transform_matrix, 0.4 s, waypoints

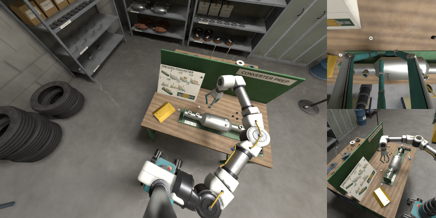R 690 -146 154, -2 -1 -100, -40 -91 1, 27, tips 0 -20 199, 17 10 199, -17 10 200. Base. Camera 99 19 990, 41 19 -89, 41 -91 -1
matrix: 0.915 -0.404 -0.018 0.690 -0.404 -0.915 -0.008 -0.146 -0.013 0.015 -1.000 0.154; gripper: 0.027; thumb: 0.000 -0.020 0.199; index: 0.017 0.010 0.199; middle: -0.017 0.010 0.200
base: 0.000 0.000 0.000

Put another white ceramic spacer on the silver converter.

matrix: 0.915 -0.403 -0.005 0.725 -0.403 -0.915 0.001 -0.087 -0.005 0.001 -1.000 0.048; middle: -0.018 0.009 0.200
